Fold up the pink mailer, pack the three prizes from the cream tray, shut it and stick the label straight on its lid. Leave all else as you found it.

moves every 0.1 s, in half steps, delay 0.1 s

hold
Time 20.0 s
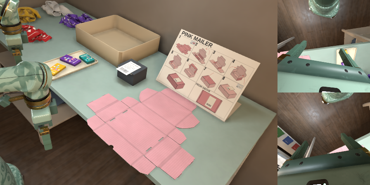C537 R441642374500600500459500591110e369588361 L396626448501600500458501591110e338574491

Re501502489
Re507504472
Re509504464
hold
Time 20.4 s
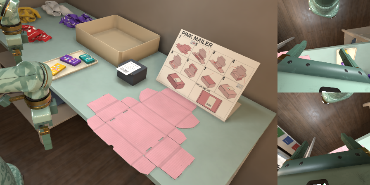C537 R441642374500600500458501591110e370589358 L396626448501600500458501591110e338574491

hold
hold
B500499500
B503496502
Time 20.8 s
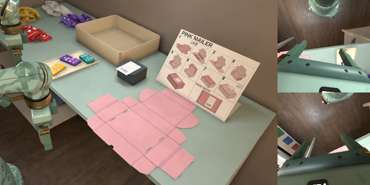C537 R441642374500600500458500591110e371589356 L396626448501600500458501591110e338574491

B506491504
B510485507
B514479509
B519473512
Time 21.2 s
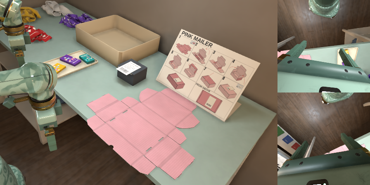C537 R446642373500600500457500590110e375589354 L400626446501600500456501590110e340574489

B522468514
B524464516
B527460518
B530456519
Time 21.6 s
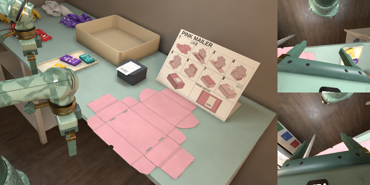C537 R461642370500600500453500588110e390589348 L412626441501600500452501588110e350574482

B532454520
B533452522
B534451522
B534451522
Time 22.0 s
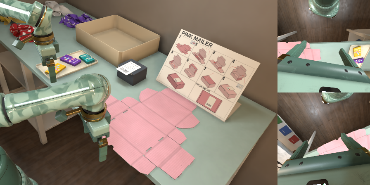C537 R483642366500600500448500586110e412589341 L430626434500600500447500585110e365574472

B534451522
R500498500 B532452521
B531454520
L498498499 B529458518
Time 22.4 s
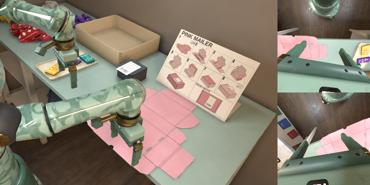C537 R506642364500600500443500582110e437589334 L449626428500600500442500582110e382574462

B527461517
B523465515
B520470514
B517475511
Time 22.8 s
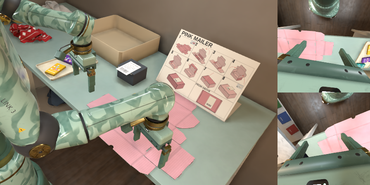C537 R522642363500600500440500580110e457589330 L462626425500600500439500579110e395574455

B513481508
B509487506
B505493503
hold
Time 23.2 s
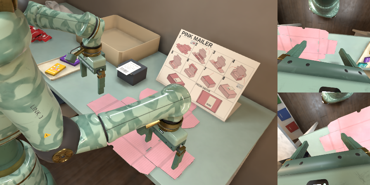C537 R531642363500600500437500578110e468589328 L470626423500600500437500577110e402574452

hold
hold
hold
hold
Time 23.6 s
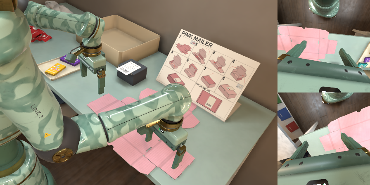C537 R532642363500600500437500578110e468589328 L470626423501600500437501577110e403574451

hold
hold
Re502510497 L500498500e503506504
R500498500e506518494 L500498500e503512506
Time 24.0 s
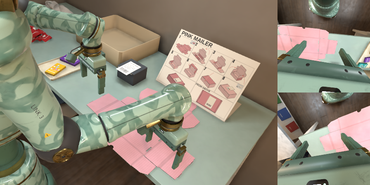C537 R532642363500600500437500578110e468589328 L470626423501600500437501577110e403574451

Re507524492 L500498500e504516509
Re507524492 Le506516510
R500498500e509528492 Le508518511
Re513532489 L500498500e508520514
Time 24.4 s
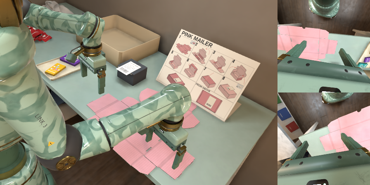C537 R532642363500600500437500578110e469593326 L470626423501600500437501577110e404577453

Re517534487 Le512520516
R500498500e519538483 Le513522517
Re524540482 Le514522520
Re528540479 L500498500e516522521
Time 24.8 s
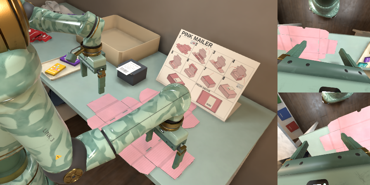C537 R532641363501600500437500578110e472601324 L470626423501600500437501577110e406581456

Re534538476 Le518520521
Re538536473 Le518516521
Re541534472 Le519514522
R501498498e544530470 Le519514522
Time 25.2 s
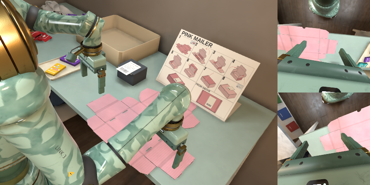C537 R532641363501600500437501578110e479609319 L470625423501600500437501577110e409585460

Re554524462 L500500500e519512522
R502498501e566516452 Le519510522
Re571508451 Le521510523
Re567506458 Le520508521
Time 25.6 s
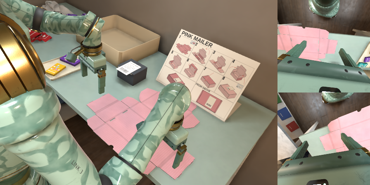C537 R532641363501600500437501578110e489614311 L470626423501600500437500577110e413588465

Re561506465 L500500500e520508521
Re554506473 Le520506521
Re549506479 Le519506520
R500500500e538506485 L500500500e516506516
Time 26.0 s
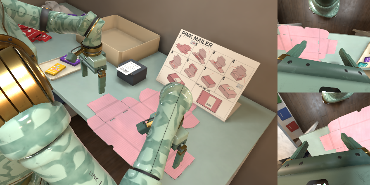C537 R532641363501600500437501578110e502615304 L470626423501600500437500577110e417590469

Re531504490 Le514504512
Re523502492 Le510504510
hold
Re511502497 L500502500e504502505
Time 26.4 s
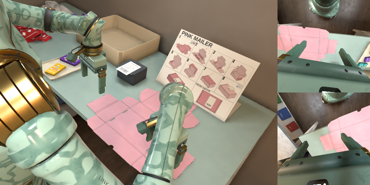C537 R532642363500600500437500578110e509616301 L470626423500600500437500577110e420590472

R500502500
hold
hold
hold
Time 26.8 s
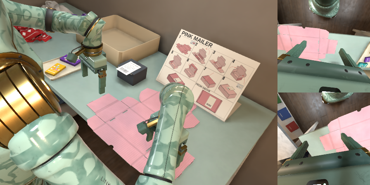C537 R532642363500600500437500578110e511616301 L470626423500600500437500577110e421590473

hold
R502500501
R506500501500498496500
R512500502499494493500
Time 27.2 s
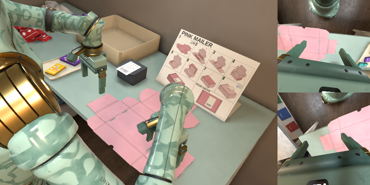C537 R532642363500600500437500578110e511616301 L470626423500600500437500577110e421591473

R521500503500490488500
R533500507498488483500
R542500507498486478500e506498506
R551496511496482475500
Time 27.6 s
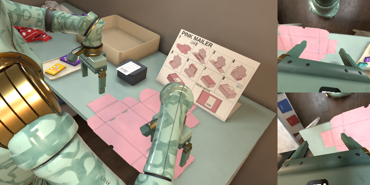C537 R536642364508600499433506574110e511617302 L470626423500600500437500577110e421591473

R559492513496478470500
R565488519495474465500 L500498500
R571482521492470461500e504498514
R577474527490468457500e508496514
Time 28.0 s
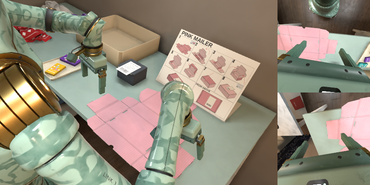C537 R550640368532595499424526560110e512616304 L470626423500600500437500577110e421591473

R582466530488464452500e507496516
R582458537486462448500e506500517
R583446544483460445500e505498519
R581434552480458443500
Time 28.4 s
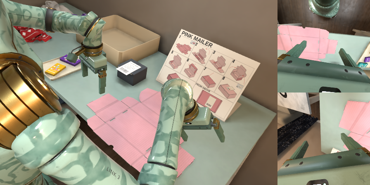C537 R567633374561579502426557536110e514615308 L470626423500600500437500577110e421590473

R575422558475456438500
R566414567473454434500
R553404576469452429500
R539396586465452428500e508494523
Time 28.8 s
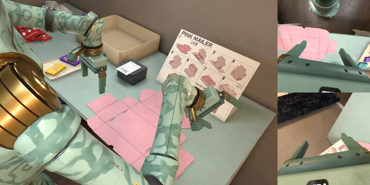C537 R583617387587547514452588502110e516614313 L470626423500600500437500577110e421590473

R520394594463452424500e507496525
R499394603459452422500e507494525
R478398609457452421500e507490525
R457406616455452417500e507488525
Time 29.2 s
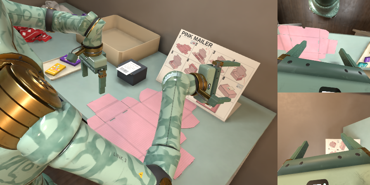C537 R586596407592505538508594467110e518613318 L470626423500600500437500577110e421591473

R443420613454452414500e509488521
R445444598457456421500e511488513
R451470583460458429500e512486507
R456496569458458435500e514484503
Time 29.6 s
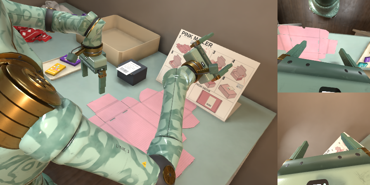C537 R576581429569475568567559454110e520610323 L470626423500600500437500577110e421591473

R458522559454458439500
R460546551449458444500
R464570539446460449500
R466590527441460453500e510482503
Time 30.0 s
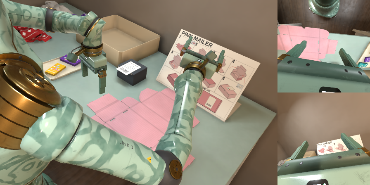C537 R568587441535480591593510466110e523606324 L470626423500600500437500577110e421590473

R466600515438460451500e513480505
R457594510438458442500e516474512
R449584508441452430500e516472521
R446570502445444423500e515468527
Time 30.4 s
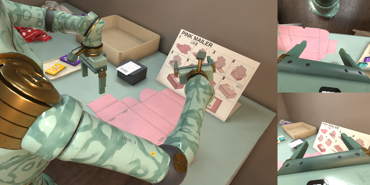C537 R560607445506514599593464499110e525603325 L470626423500600500437500577110e421591473

R451568489447440424500e515468527
R464566475451440429500e515468527
R478560462455440433500e513470526
R490554453457438437500e511470525
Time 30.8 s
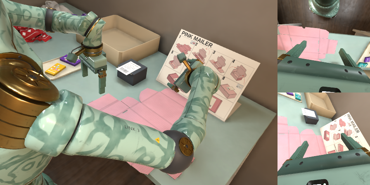C537 R552621442485552584552432551110e528597330 L470626423500600500437500577110e421591473

R499546444456440443500e510470524
R508538440458442449500e508470523
R515530437461444455500e506472522
R522522437463446461500e505474519
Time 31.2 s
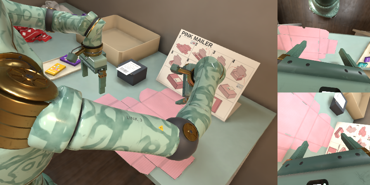C537 R552630430481580556496442581110e530591334 L470626423500600500437500577110e421590473

R525514439463450463500e505476519
R527508440465454469500e505476519
R527500444468458475500e503478515
R527494449471462479500e503480515
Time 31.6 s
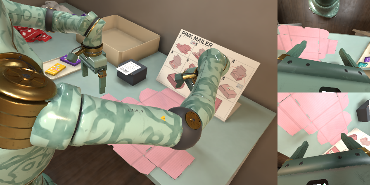C537 R558633418488595528455469584110e531586338 L470626424500600500437500577110e421590473

R526492455473466483500e502484513
R524492461477472484500e501484510
R521492466479476488500e499488506
R517488473484482491500
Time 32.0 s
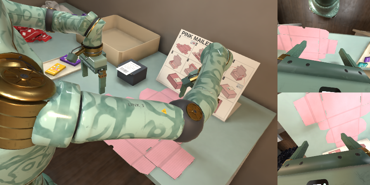C537 R564632408496600508434491575110e531583340 L470626424500600500437500577110e421591473

R512492479488486493500
R508494486491492495500
R504496493495496497500
hold
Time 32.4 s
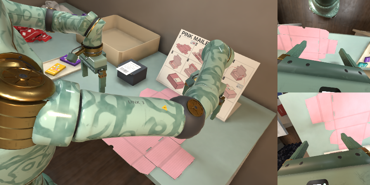C537 R566630404500600500427500569110e532581341 L470626423500600500437500577110e421591473

hold
hold
R498502499 L498502499e500494504
R498512499e500516500 L498512499e504470518
R500528500e504530500 L500526500e509456528
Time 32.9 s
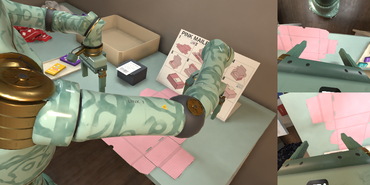C537 R566630404500600500427500569110e531581341 L470626423500600500437500577110e421590473

R500542500e508542498 L502540501e513462530
R500554500e509550496 L502550501e514476524
R500552500e508550498 L500550500e513490519
R500542500e511542497 L498540499e511502513
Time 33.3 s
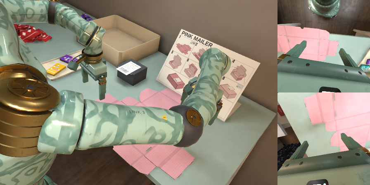C537 R566639405500600500427500569110e533589341 L470634423500600500437500577110e424583478

R498538499e512540495 L498536499e512508511
R500538500e512540495 L500538500e513508510
R500540500499500502500e511542497 L500540500e513510510
R500538500e514542496 L498538499e513512510
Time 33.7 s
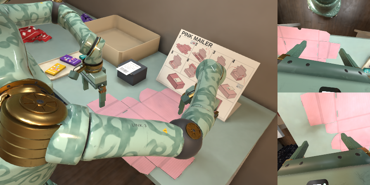C537 R566648405500600500427500569110e535598340 L470643424500600500437500577110e426584481

R499542497e516544493 L498542499e516512509
R499542497e517542491 L498542499e517508507
R498538499e517540491 L500540500e518504505
R500530500e518534492 L500532500e518500505
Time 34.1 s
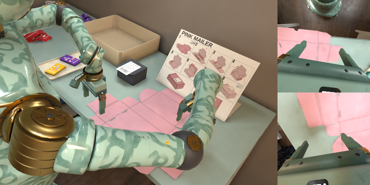C537 R566657404499600499427500569110e538607338 L470652424500600500437500577110e430587482

R500520500501500498500e518524492 L498520499e515488502
R500504500e511506492 Le510476499
hold
hold
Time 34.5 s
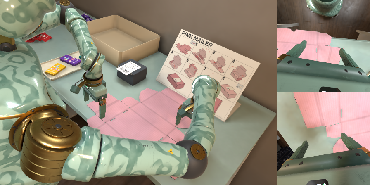C537 R566662405500600500427500569110e541612337 L470657424500600500436500577110e433584483

hold
hold
R498508499500500500460 L527506509500496500500
R497512498500500500460 L555512517500494500500
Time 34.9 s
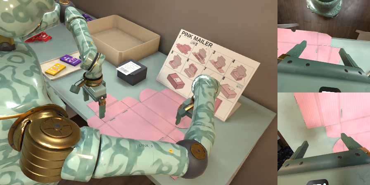C537 R566661404500600500427500569110e541611337 L470657423500600500437500577110e433584483

R498510499500500500460 L574516523500492500500
L581518527500490500495
R500500500500500500460 L583518528501488498500
R500498500500500500460 L579516526501490498495
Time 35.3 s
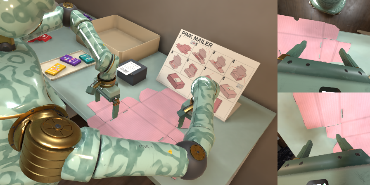C537 R566663404500600500427500569070e541612337 L484660428500600500432500573105e437587480

R498498499502500501460 L572514522501492498500
R497498501502498501471 L558510519501494498500
R498500499 L532506509
hold
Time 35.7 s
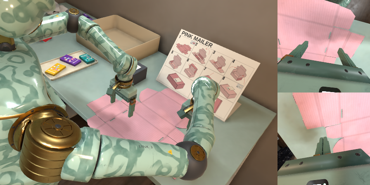C537 R566663404500600500427499568000e541612336 L499663433499600500428500569100e443590475

hold
hold
hold
R498530492498502499500 L501530498500498500500
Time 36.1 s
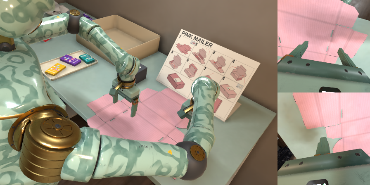C537 R566663404500600500427499568000e541612336 L500663433500600500427500569100e444591475

R497558485498504499500 L502558497
R499564486 L500562496500498500500
R500548491 L501546498
R497532496 L497530501
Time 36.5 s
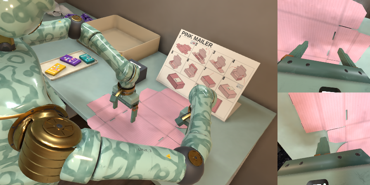C537 R566672402500600499428500569000e540617335 L501672433500600500427500568100e445597473

R498522499 L497522501
R500516500 L500518500
R498516499 L501516498
R498510499 L498508499
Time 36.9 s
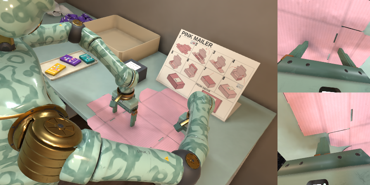C537 R566678402500600500428500569000e539619335 L501678433500600500426500568100e445600473

L498508499
hold
hold
R500504500
R500506500
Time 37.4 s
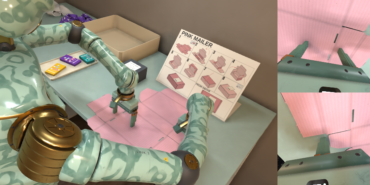C537 R566679402500600500428500569000e538620335 L501678433501600500426501568100e445601473

hold
hold
R494502510 L498512499
R487498518 L498514499
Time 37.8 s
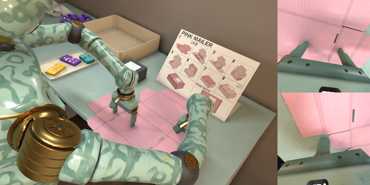C537 R566680402500600500428500569000e538620335 L501678433501600500426501568100e445601473

R487490518502498501500 L498516499
R496480507
R495468509
R491464511
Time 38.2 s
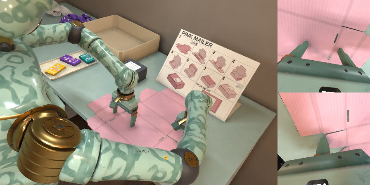C537 R564677404500600500427500569000e538620337 L501678433501600500426501568100e445601473

R487462515
R482464520
R476466526
R472472530
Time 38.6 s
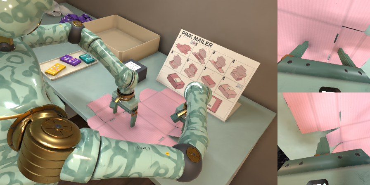C537 R562669406501600500427501569000e539616338 L501678433501600500426501567100e445601473

R463484537
R455496543
R453512547
R454528545
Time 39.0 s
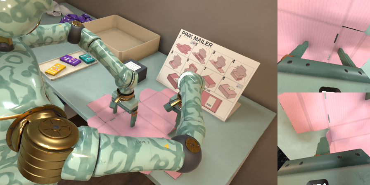C537 R556664412501600500428500569000e539613342 L501678433501600500426501567100e445601473

R463524537500500500500
R466528531
R471536527
R479538520
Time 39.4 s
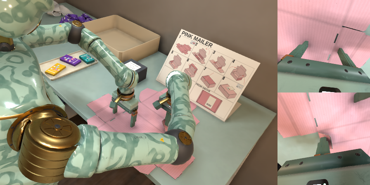C537 R547671421500600500427500569000e536616349 L501678433501600500426501567100e445601473

R486532513
R492524507
R497516505
R497508498
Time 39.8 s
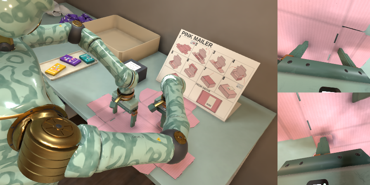C537 R544676423500600500427500569000e534619352 L501678433501600500426501567100e445601473

R485486478
R472466452
R470460428
R473468414
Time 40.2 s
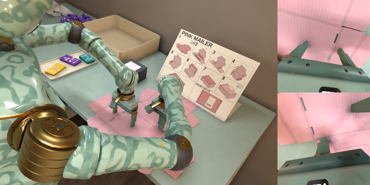C537 R540673417500600500427500569000e536619347 L501678433501600500426501567100e445601473

R481482404
R488496399
R492504397
R493506395
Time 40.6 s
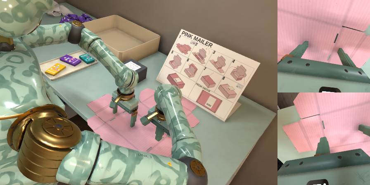C537 R536670397501600501427500569000e541616327 L501678433501600500426501567100e445601473

R492504397
R494508398e484494402
R495516407
R495526424
